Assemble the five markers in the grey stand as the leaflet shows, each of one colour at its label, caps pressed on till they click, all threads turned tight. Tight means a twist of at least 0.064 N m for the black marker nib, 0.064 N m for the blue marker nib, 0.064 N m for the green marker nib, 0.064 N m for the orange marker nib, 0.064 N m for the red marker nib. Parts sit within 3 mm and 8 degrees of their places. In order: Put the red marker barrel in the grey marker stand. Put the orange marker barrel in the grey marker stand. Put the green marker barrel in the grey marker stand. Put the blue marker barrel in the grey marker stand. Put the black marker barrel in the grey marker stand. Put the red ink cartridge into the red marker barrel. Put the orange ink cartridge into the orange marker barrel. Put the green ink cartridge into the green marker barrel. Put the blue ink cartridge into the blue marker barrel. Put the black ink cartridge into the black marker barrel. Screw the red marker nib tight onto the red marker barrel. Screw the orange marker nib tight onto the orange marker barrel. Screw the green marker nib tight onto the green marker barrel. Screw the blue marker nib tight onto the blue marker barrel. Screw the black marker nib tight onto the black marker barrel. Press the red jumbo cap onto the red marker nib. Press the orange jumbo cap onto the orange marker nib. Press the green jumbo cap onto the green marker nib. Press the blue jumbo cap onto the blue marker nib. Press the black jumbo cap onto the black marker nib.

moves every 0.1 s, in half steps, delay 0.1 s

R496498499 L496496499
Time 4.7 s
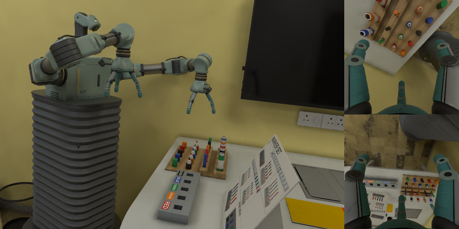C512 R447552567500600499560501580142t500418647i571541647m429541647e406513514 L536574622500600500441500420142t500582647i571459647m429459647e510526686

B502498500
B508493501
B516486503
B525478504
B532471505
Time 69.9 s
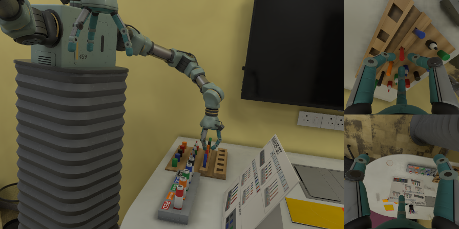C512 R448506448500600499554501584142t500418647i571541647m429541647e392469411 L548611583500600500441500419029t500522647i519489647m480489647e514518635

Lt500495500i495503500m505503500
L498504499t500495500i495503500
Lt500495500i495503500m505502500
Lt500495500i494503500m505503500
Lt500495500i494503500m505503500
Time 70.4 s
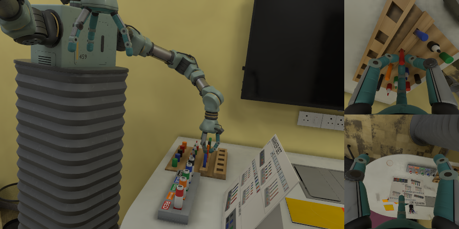C512 R448506448500600499554501584142t500418647i571541647m429541647e392469411 L548613582500600500441500419014t500515647i512493647m486492647e514519634

Lt500495500i494503499m505503500
Lt500498499i496502498m503502499
Lt500494497i492505495m508505495
Lt500490494i487508491m513507491
L498494501t500489494i486509491m514508491
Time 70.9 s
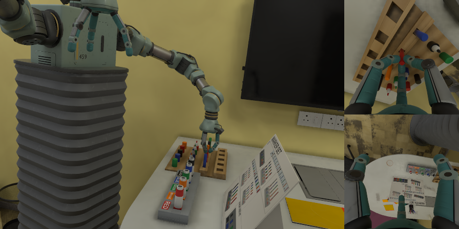C512 R448506448500600499554501584142t500418647i571541647m429541647e392469411 L548613582500600500441500419009t500513647i510494647m489494647e514519634

L498472501
L498446499
L497416495
L493398488
L485398460
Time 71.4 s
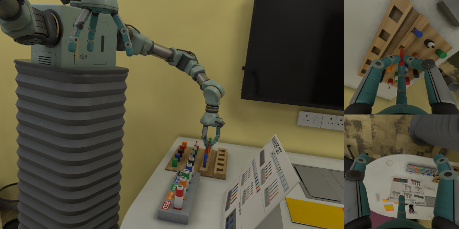C512 R448506448500600499554501584142t500418647i571541647m429541647e392469411 L548600582500600500441500419008t500513646i509494647m489494646e514513637

L475412430
L466440401
L462462387
L460478380
L459486378
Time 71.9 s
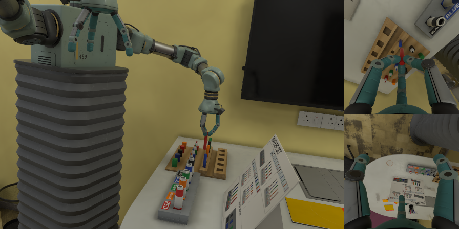C512 R448506448500600499554501584142t500418647i571541647m429541647e392469411 L541587560500600500441500419008t500513646i509494647m489494646e520511626

L458488379
L458488379
L458488379
L458490379
L460490380498500499500
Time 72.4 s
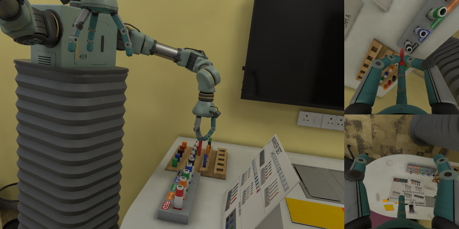C512 R448506448500600499554501584142t500418647i571541647m429541647e392469411 L532585532500600500441500419008t500513646i509494647m489494646e526514601

L460488380
L460488380
L458488379
L458490379
L460488380
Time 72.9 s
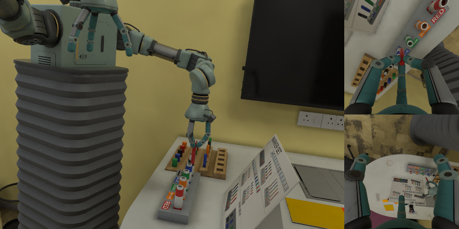C512 R448506448500600499554501584142t500418647i571541647m429541647e392469411 L523583504500600500441500419008t500513646i509494647m489494646e526515574

L459490382
L459492384e458502379
L461496391e451508384
L466502401
L476514426
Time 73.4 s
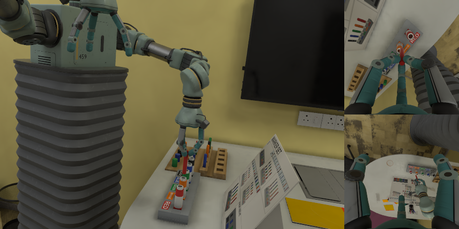C512 R448506448500600500554501584142t500418647i571541647m429541647e392469411 L514582477500600501441500419008t500513646i509494647m489494646e516515547

L482522453
L491518481
hold
hold
hold
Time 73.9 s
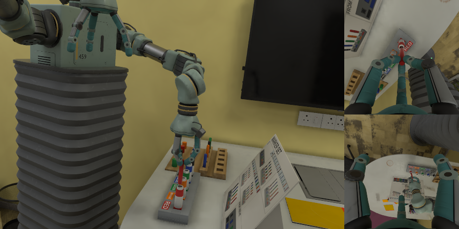C512 R448506448500600500554501584142t500418647i571541647m429541647e393469411 L512586470500600500441500419008t500513646i509494647m489494646e512517541

L499496502
hold
hold
L499498504
L501502504
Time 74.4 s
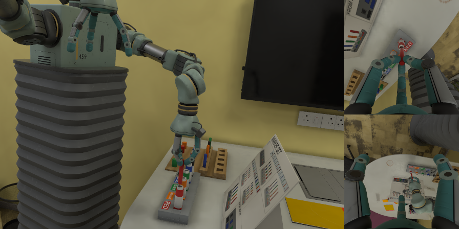C512 R448506448500600500554500584142t500418647i571541647m429541647e392469411 L512586470500600500441500419008t500513646i509494647m489494646e512517541

L501506504498500499500
L501508502
L499508502
L499510502
L499512504
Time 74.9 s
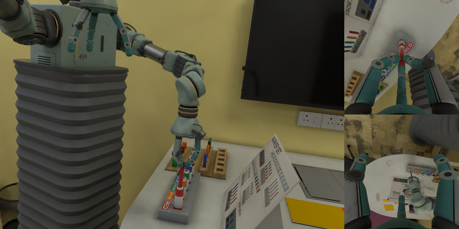C512 R448506448500600500554500584142t500418647i571541647m429541647e392469411 L512588470500600499441500419008t500513646i509494647m489494646e511519541

L499512504
L499510504
L499510504
L499510504
L499510504
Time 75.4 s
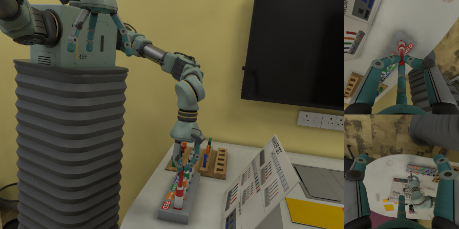C512 R448506448500600500554500584142t500418647i571541647m429541647e392469411 L512591470500600499441500419008t500513646i509494647m489494646e510521541

L499510504
L499510504
L499510504
L499510504
L499512504
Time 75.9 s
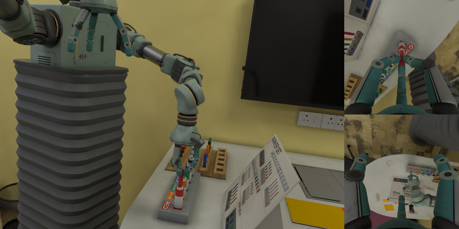C512 R448506448500600500554500584142t500418647i571541647m429541647e392469411 L512594470500600499441500419008t500513646i509494647m489494646e510522541

L499512504t500489494i488509492
L499510504
L499510502
L498510501
L497510503
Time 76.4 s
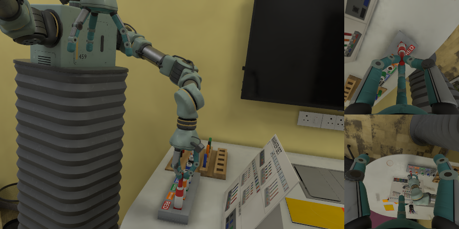C512 R448506448500600500554500584142t500418647i571541647m429541647e392469411 L512598470500600499441500419008t500512646i510495647m489494646e509524540

L499510504
L499510504
L499510504
L497510503
L499510504
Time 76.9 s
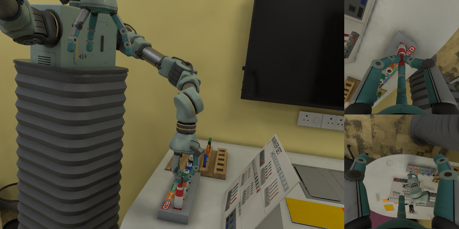C512 R448506448500600500554500584142t500418647i571541647m429541647e392469411 L512601470500600499441500419008t500512646i510495647m489494646e508526540

L499510504
L499510504
L499510504
L499510504
hold
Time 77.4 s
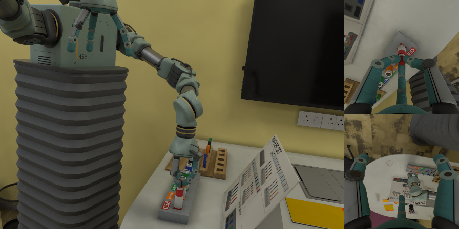C512 R448506448500600500554500584142t500418647i571541647m429541647e392469411 L512604470500600499441500419008t500512646i510495647m489494646e507528540

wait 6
L501496504
hold
hold
hold
Lt500493497i492506495m508505496
Lt500498499i498501499m502501499
Lt500501500i501500500m499499500
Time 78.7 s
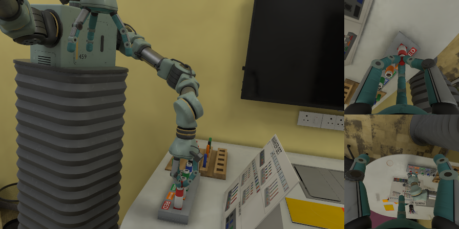C512 R448506448500600500554500584142t500418647i571541647m429541647e392469411 L512604470500600499441500419009t500513647i510494647m489494647e507528540

Lt500502500i502499500m498499500
Lt500503500i503498500m497498500
Lt500505500i506497500m496498500
Lt500508500i508495500m493496500
hold
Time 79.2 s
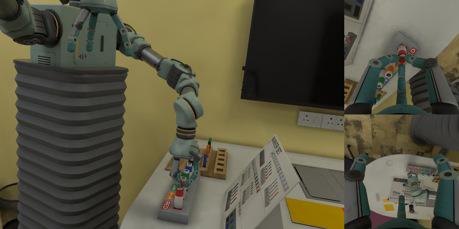C512 R448506448500600500554500584142t500418647i571541647m429541647e392469411 L512604470500600499441500419021t500519647i516491647m484491647e507528540

hold
hold
L499490504
L499470504
L501446511
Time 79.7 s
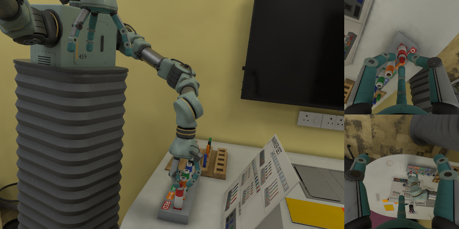C512 R448506448500600500554500584142t500418647i571541647m429541647e392469411 L512602471500600499441500419030t500523647i520488647m480488647e507527540

L507428533e535466529
L516426561e550466558
L525446593e556478587
L532472611
L535494623
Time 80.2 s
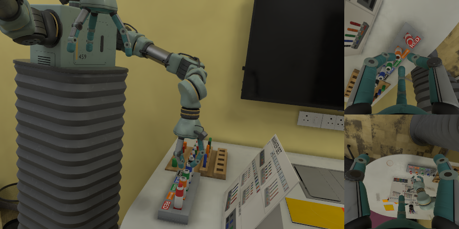C512 R448506448500600500554500584142t500418647i571541647m429541647e393469411 L516590485501600499441500419030t500523647i520488647m480488647e519521556

L535504623
L533510622
L534510620
L536510621502500501500
L535510623e506502610
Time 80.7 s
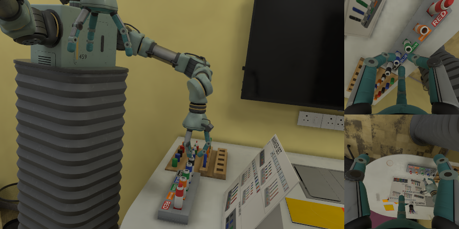C512 R448506448500600500554500584142t500418647i571541647m429541647e392469411 L525592512501600499441499419030t500523647i520488647m480488647e525520583

L535512623
L535512623
L536512621
L534510620
L534510620
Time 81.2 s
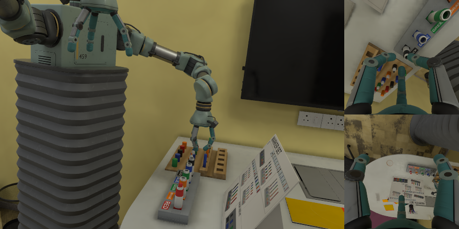C512 R448506448500600500554501584142t500418647i571541647m429541647e392469411 L534595540500600499441500419030t500523647i520488647m480488647e524519609

L534510620
L534510620
L534510620
L536510621502500501500
L536510621
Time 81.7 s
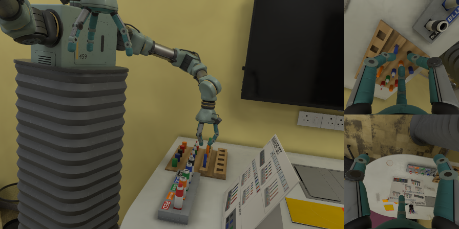C512 R448506448500600500554501584142t500418647i571541647m429541647e392469411 L542598568500600499441500419030t500523647i520488647m480488647e517515630

L534512618
L533514616
L531516607
L526522595
L518528568
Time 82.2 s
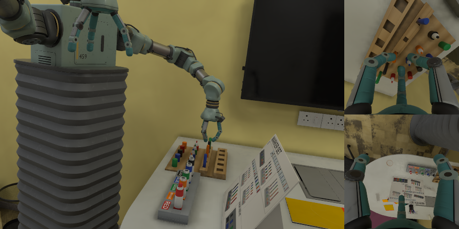C512 R448506448500600499554501584142t500418647i571541647m429541647e392469411 L550602594500600500441500419030t500523647i520488647m480488647e510512643

L509528542
L503518518
L500506506
L498498499
hold
